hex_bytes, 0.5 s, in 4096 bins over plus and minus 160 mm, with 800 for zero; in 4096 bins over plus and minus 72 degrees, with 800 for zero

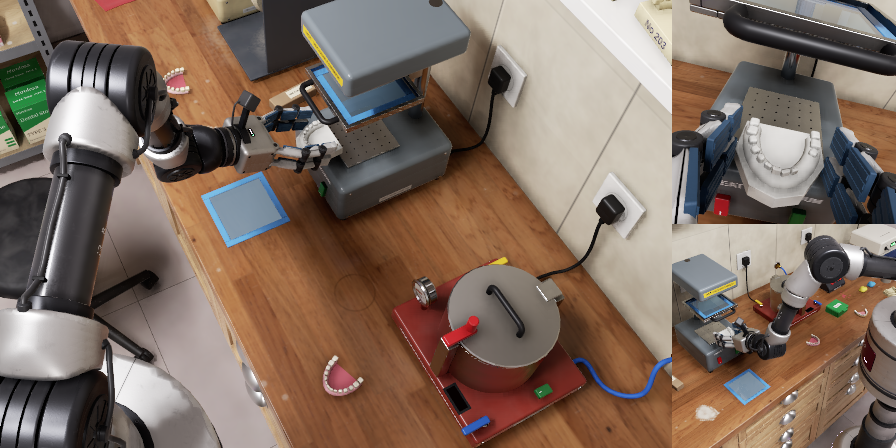R -14 997 791, 82 37 44, 47 0 -88, 75. Camera 1166, 2 85 52, 100 -3 0

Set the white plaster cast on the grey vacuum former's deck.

88E7FEA5D80080080079F
